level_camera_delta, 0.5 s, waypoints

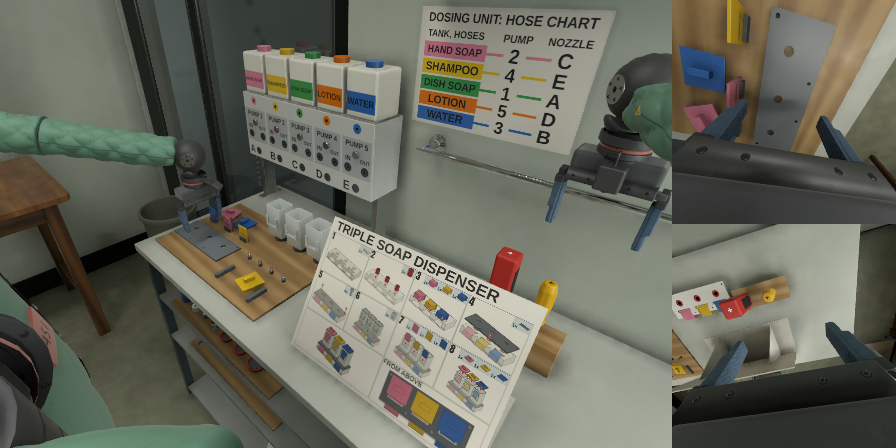R 404 318 513, 0 100 0, 73 0 -68, 110. L -401 591 991, 0 100 0, -67 0 -74, 97. Base. Camera 669, 0 52 85, 100 0 0

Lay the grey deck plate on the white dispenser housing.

R500500500 L499557500 B500500500
